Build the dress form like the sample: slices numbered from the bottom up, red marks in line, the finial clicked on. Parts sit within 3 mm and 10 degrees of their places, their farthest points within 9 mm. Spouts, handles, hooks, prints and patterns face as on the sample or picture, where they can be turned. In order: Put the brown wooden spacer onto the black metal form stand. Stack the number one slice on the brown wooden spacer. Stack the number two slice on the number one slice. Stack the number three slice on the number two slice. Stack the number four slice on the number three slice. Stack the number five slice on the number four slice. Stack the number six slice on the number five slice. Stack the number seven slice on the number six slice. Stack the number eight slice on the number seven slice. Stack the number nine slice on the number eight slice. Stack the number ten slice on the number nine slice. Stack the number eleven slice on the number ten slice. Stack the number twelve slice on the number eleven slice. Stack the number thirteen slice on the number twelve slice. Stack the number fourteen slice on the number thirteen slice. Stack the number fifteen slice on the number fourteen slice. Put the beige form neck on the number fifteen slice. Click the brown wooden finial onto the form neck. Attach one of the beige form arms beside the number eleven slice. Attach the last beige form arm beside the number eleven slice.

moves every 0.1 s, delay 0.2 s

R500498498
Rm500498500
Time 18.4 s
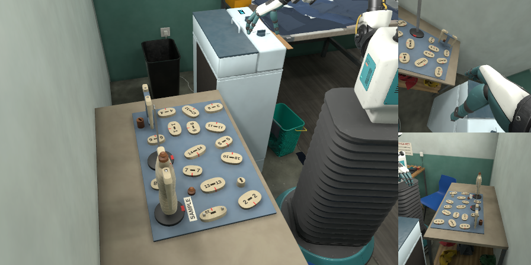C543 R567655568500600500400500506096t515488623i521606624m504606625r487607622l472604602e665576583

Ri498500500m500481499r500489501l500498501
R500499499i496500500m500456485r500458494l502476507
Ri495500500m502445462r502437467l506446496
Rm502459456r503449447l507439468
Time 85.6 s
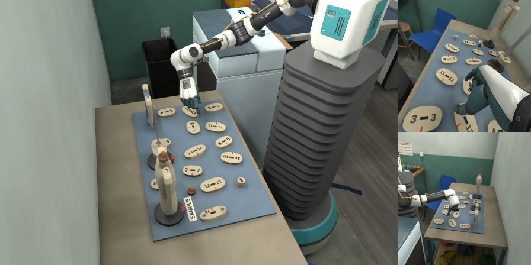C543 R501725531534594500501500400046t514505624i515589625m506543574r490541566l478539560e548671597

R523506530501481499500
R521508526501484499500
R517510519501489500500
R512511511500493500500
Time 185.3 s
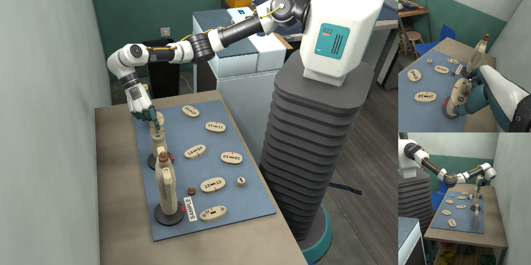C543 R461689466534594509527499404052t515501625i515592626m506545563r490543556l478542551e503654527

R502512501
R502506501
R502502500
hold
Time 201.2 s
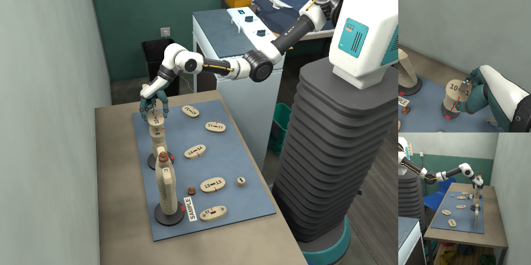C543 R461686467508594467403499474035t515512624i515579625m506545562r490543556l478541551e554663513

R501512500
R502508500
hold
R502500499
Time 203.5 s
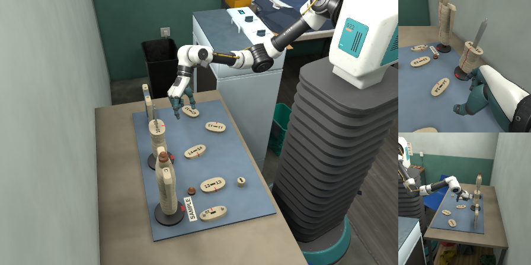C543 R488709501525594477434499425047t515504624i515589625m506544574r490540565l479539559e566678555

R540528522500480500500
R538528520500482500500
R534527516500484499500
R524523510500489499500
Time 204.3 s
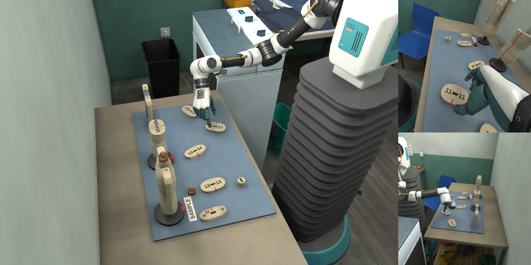C543 R514730516533594490473499404047t515504624i515589625m506544574r490540566l479539559e577681569

hold
hold
R502505499
R504511498
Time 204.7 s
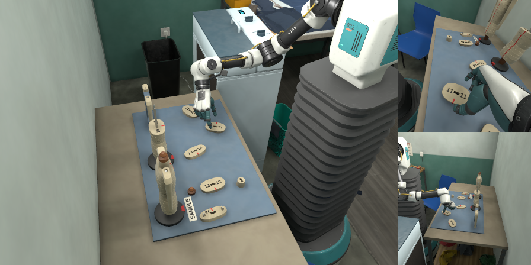C543 R514731516533594491474500404047t515504624i515589625m506544574r490540566l479539559e578681569

R505515497
R505514498t500504500i500495500
R504512498
R504509499t500504500
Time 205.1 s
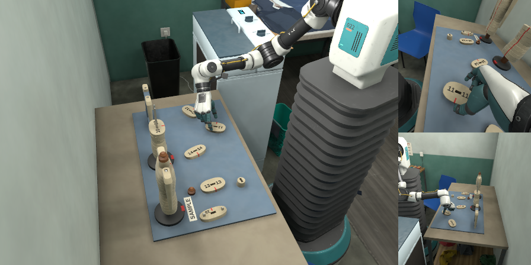C543 R515735515533594491474500404047t515504624i515589625m506544574r490540566l479539559e579683568

R503505499t500503500i500497500
Rt501507500i501493500m500500498r500500498l500500499
Rt500502500i500497500m500499500r500499500l500500501
Rt500499500i500502500m500500501
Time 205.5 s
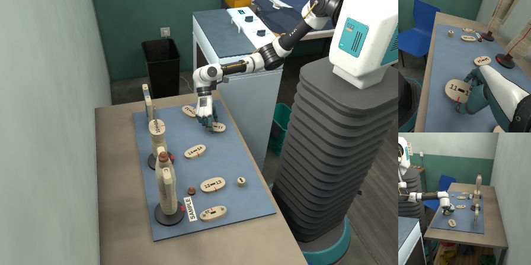C543 R517740515533594491473500404040t515509624i515584625m506544574r490540566l479539559e580684566

Ri500503500m500500501r500500501l500500501
hold
R500498499
R499498499
hold
Rt500501500
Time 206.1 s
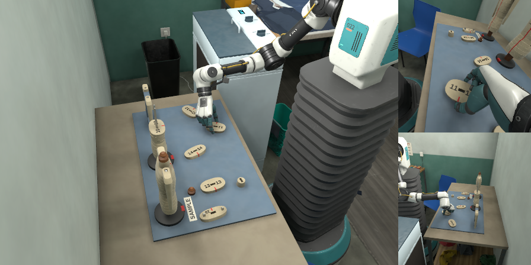C543 R517740515533594491473500404040t515509624i515584625m506544574r490540566l478539560e580684566

hold
hold
R500499500t500504500i500496500
Ri500495500
R500499500t500504500i500495500
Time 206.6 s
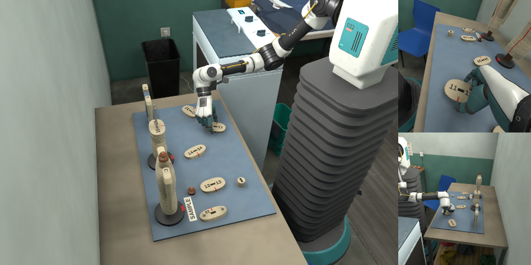C543 R516740515533594491473500404039t515510624i515584625m506544574r490540566l478539560e580684566

R500498500t500502500i500498500
R500491499t500508499i501492499m500500498r500500498l501500498
R499482498500501500500t500513499i501487499m500500497r500500497l501500497
R495471494500504500500t501514499i501486499m500500497r500500497
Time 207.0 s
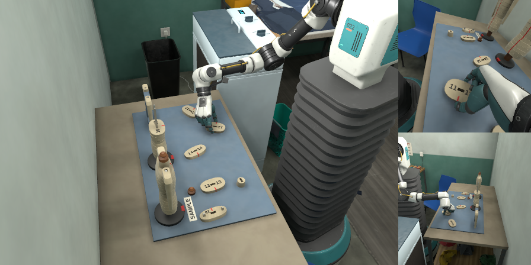C543 R516740515533594491473500404037t515511625i515582626m506544574r490540566l478539560e579684566

R488464489500507500500t501516498i501485498m500500497r500500497l501500497
R481458482500510500500m500500497r500500497
R476457478500512500500m500500497r500500497l501501497
R473457475500514500500m500500497r500500497
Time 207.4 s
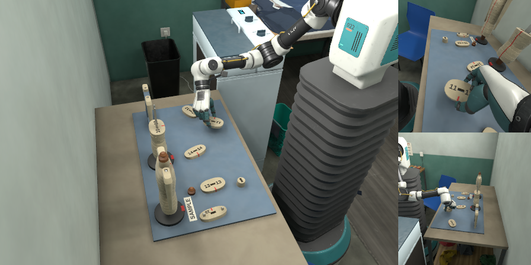C543 R512728512532594488467500406035t515512624i515580625m506544570r490540562l479539556e578682568

R471458474500515500500m500500497l500500498
R472458474500515500500m500500497r500501497l500500498
R472457475500515500500
R474456476500515500500m500500497
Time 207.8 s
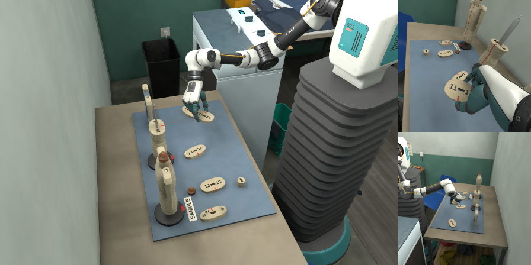C543 R501712502530594482450500414035t515513624i515581625m506544566r490540559l479540554e572681562

R475455477500516500500m500501498r499501499l500501499
R477454478500515500500
R478453478500515501500
R478452478500515500500m500501499r500501499l500501499
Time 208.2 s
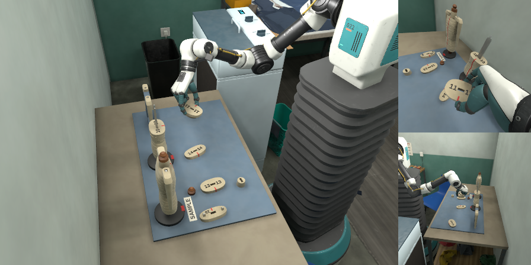C543 R492697494527594477435500424035t515513624i515581625m506544563r490541557l479540552e564678550

R478453478500515500500
R476455477500516500500
R474458475500517500500
R470463473500518501500
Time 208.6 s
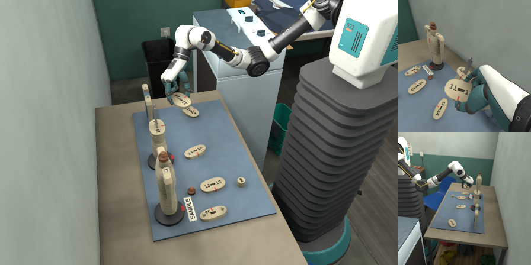C543 R481677484521593471419500441036t515513624i515581625m506545562r490542556l478541551e557672537

R468471471501518501500
R468482472501517501500
R473493475501514501500
R483504485501510501500
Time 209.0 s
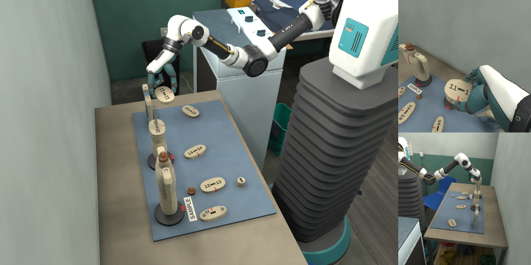C543 R468664473514593467407501463036t515513624i515581625m506545562r490542556l478542551e551661520

R491509492
R498508498
hold
R502499500500501501500
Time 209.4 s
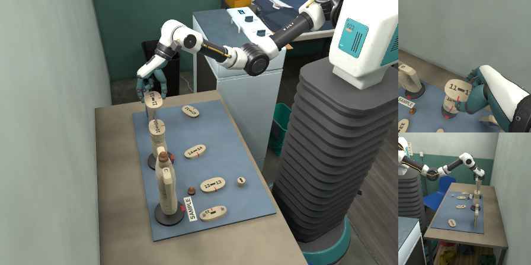C543 R461666468510594467404501474036t515513624i515581625m506545562r490542556l478542551e550655511

hold
hold
hold
hold
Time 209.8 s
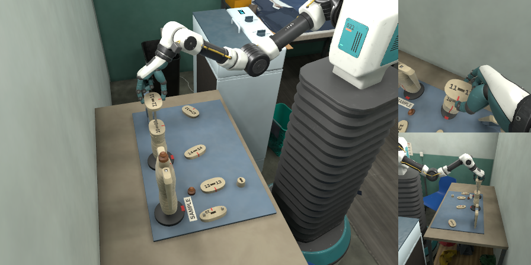C543 R461667468508594467403500474036t515513624i515581625m506545562r490542556l478542551e550655511

hold
hold
R503498500
hold
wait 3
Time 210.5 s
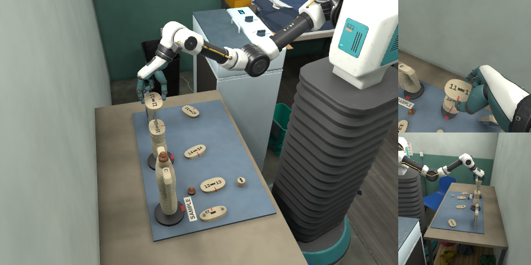C543 R461667468509594467403500474036t515513624i515581625m506545562r490542556l478542551e550656511

R501499500499500500500
R502499500498500500500
R502500501497501500500
R502500501496501500500
R502502501
R502503500
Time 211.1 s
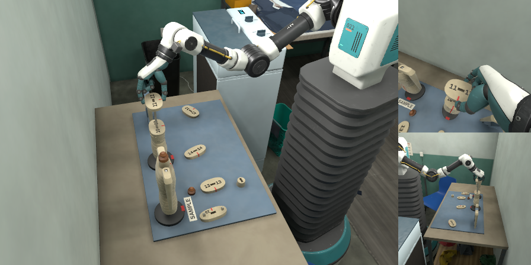C543 R461667468509593464403499475036t515513624i515581625m506545562r490542556l478542551e550657512

R502504499499500500500
R502504499
R501505500
R501504500
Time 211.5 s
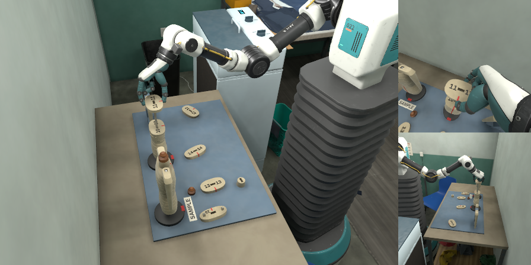C543 R461669468509592462403499475036t515513624i515581625m506545562r490542556l478542551e551658513

R502504500
R502504500
R502503500
R502501499
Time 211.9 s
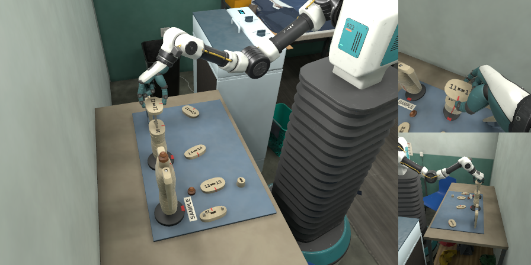C543 R461672468509592462403499475036t515513624i515581625m506545562r490542556l478542551e551659514

hold
hold
hold
R501504500
R501512500
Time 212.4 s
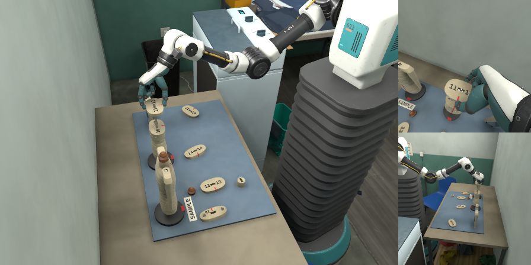C543 R461673468509592462403499475036t515513624i515581625m506545562r490542556l478542551e552660514

R502523500
R502529500
R502532499
R502530499
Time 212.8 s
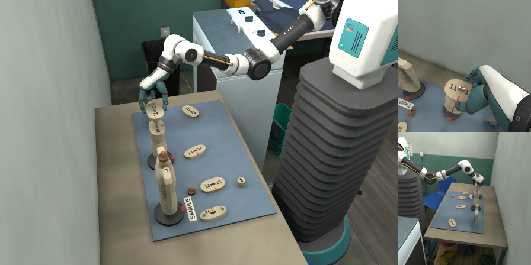C543 R461679468509592462403499475036t515513624i515581625m506545562r490542556l478542551e553662514

R502523499
R502516500
R501509500
R501506500
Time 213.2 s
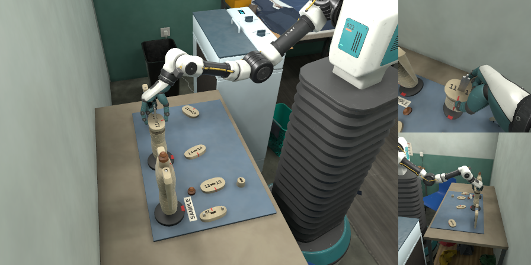C543 R461691468509592461403499475036t515513624i515581625m506545562r490542556l478542551e556665515

hold
hold
R502499500
hold
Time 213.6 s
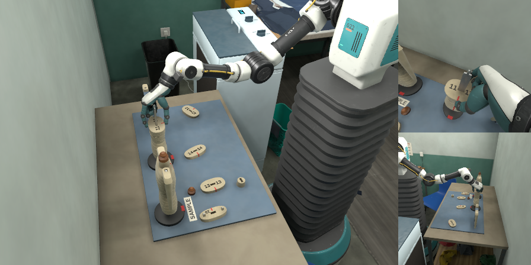C543 R461694468509592461403499475035t515513624i515581625m506545562r490542556l478542551e556666516

hold
R502498500t500507500i501492500
R501496500t499500500i500499500
R500492504t500498500i500502500
R499488511t500496500i500504500
R500488524500498501500t500493500i500508500m500499503r500499502l500499501
R502494537501496500500t500495500i500505500m500499506l501497503
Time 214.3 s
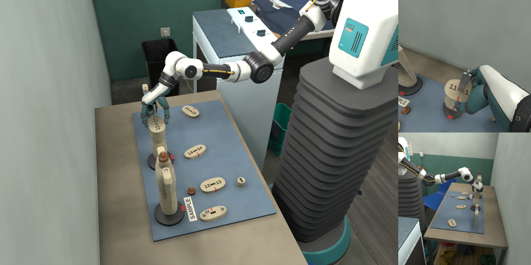C543 R461693468509592462403499475038t515511624i515582625m506545562r490542556l478542551e556666516

R506505548501493500500i500503500r500499506l501498505
R510514551501491500500t500499500m500500506r500499504l500499503
R515522551501489500500m500500505l500500502
R519523549501489500500m500499505r500500502l500500502
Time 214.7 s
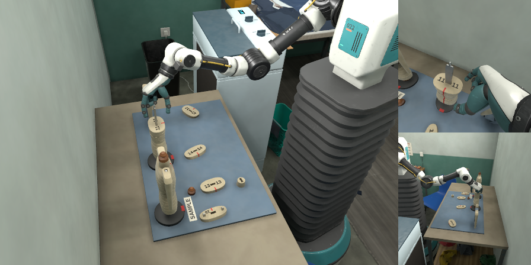C543 R461691481510592463404499471046t515506624i515588625m506544567r490541559l479539554e555668526

R522525548501489500500r500500502
R523526547501489500500r500500502
R523527547501489500500m500500501r500500502l501500502
R522528546500490500500r500500502
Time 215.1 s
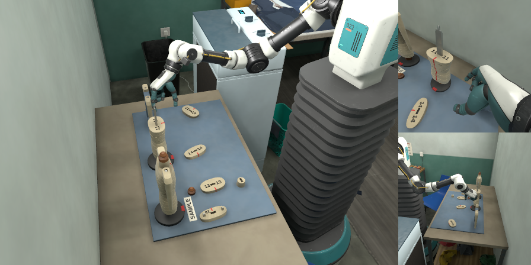C543 R468701502515593466410499457046t515505624i515589625m506543573r490540563l478539557e559673547

R520529546501490500500r500500502
R520529546501490500500l500500501
R520527547501490501500
R521526547501491501500
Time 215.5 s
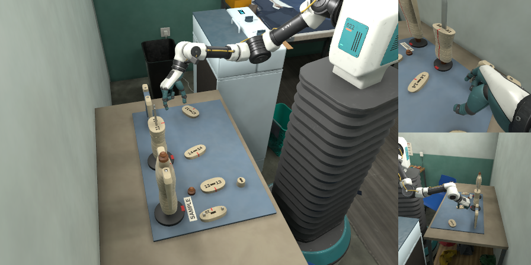C543 R476713520520593470417500445046t515505624i515589625m506543574r490540565l479539559e564674566

R520525542501492501500
R519524534501493500500
R514521521501495500500
R509516509
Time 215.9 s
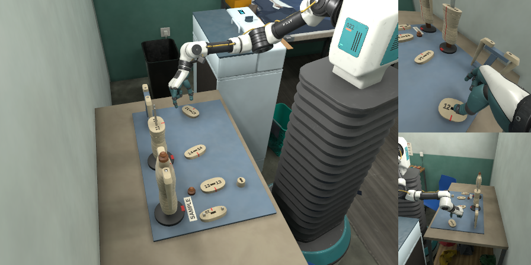C543 R484724539522594474425499434046t515505624i515589625m506543574r490540566l479539559e569670579

R505509501500499500500
hold
hold
hold
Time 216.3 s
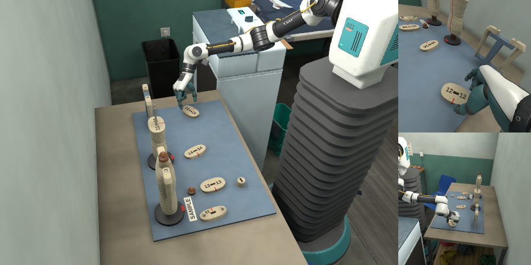C543 R487731545523594475428500431046t515505624i515589625m506543574r490540566l479539559e570670581

hold
hold
R500498499
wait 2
R501498499
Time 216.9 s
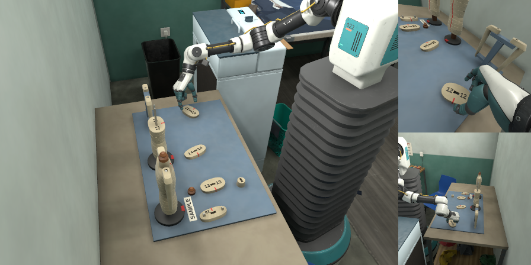C543 R487732545523594475428500431046t515505624i515589625m506543574r490540566l479539559e570670581

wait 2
R502504498
R503510497
R504514496
R504513496t500504500i500496500
R504512496
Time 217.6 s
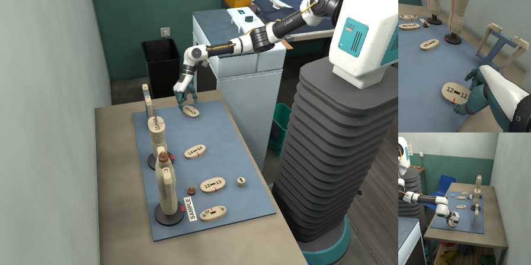C543 R488734544523594475428500431046t515505624i515589625m506543574r490540566l479539559e570671579

R504509497t500504500i500496500
R503505498t500503500i500497500
R502501499t501508500i501492500m500500498r500500498l500500499
Rt500502500i500498500m500501500r500500501l501500500
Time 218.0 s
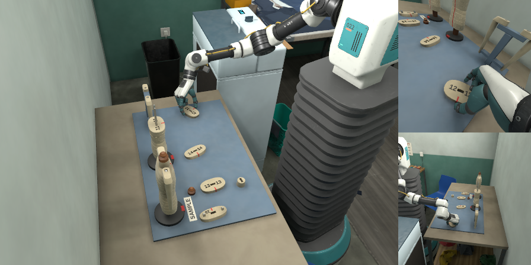C543 R489739543523594475428500431041t515508624i515585625m506543574r490540566l479539559e570673577

Rt500499500i500501500m500500501r500500501
Ri500503500m500500501l500500501
Rt500504500i500494500
R501499499t500510499i501488499m500500497r500500497l500500498
Rt500504500i500496500m500499500r499500500l501500500
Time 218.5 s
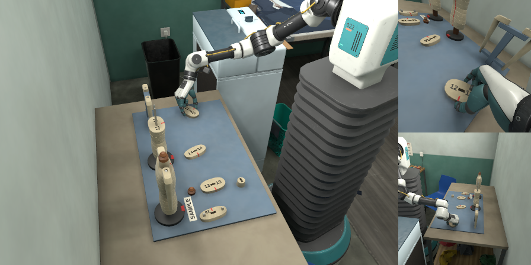C543 R489740543523594475428500431038t515510625i515583626m506544574r490540566l479539559e571673576

R501500499t500504500i500497500
R501495499t500510499i500492499m500500499r500501499l500501499
R501486499t500515498i501486498m500500497r500500497l500500497
R498475494500501499500t501515498
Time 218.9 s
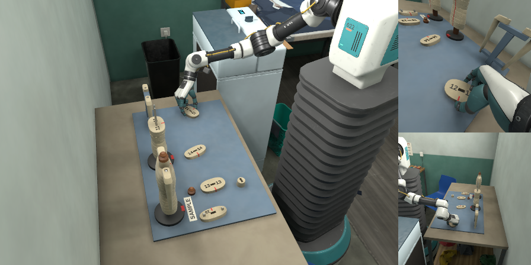C543 R489740543523594475428500431035t515512624i515580626m506543574r490540566l479539559e570673576

R495465486500502499500t501516498i502484498m500500497r500500497l501501497
R490458476500504500500m500500497r500500497l501501498
R487456468499505500500m500500497l501501498
R485456462499506500500m500500497r500501497l500500498
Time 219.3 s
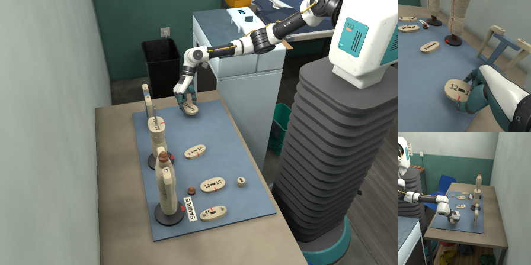C543 R487730540524594475426500432034t515513624i515580625m506543570r490540562l479540556e571672579

R484457460499506499500
R485457461500506499500m500500497r500501497l500500498
R486458462500507500500
R487457462500507500500
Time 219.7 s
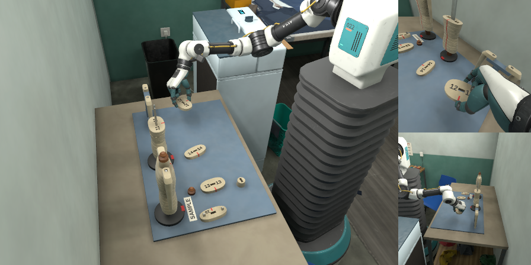C543 R481714525522593472421500438034t515513624i515580625m506543567r490541559l479540553e568672574

R488455462500507500500m500501498r500501499l500501499
R489454463500507500500
R490453464499507500500
R491453465499507500500m500501499r499501499l500501499
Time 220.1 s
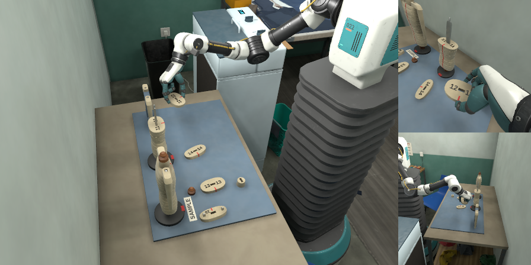C543 R475697510520593470416501446034t515513624i515580625m506544564r490542557l478541552e561673561

R492452466500507500500
R491454464500507500500
R490456462500508500500
R488462457500509500500
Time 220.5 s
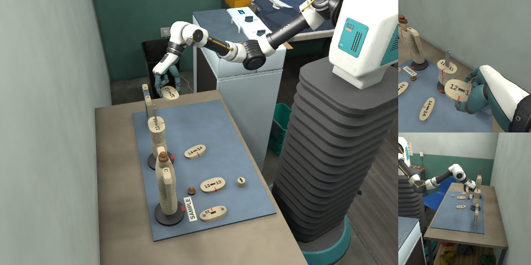C543 R471679496517593468411500455034t515513624i515580625m506545563r490543556l478542551e555670545

R486468453501509501500
R486478453502509501500
R486488455502509501500
R490499466501507501500
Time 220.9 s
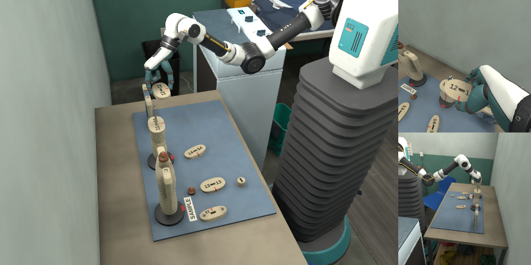C543 R465665479513593466406501466034t515513624i515580625m506545563r489543556l478542551e550661525

R494507479501504501500
R498509492
R500505498500501501500
hold
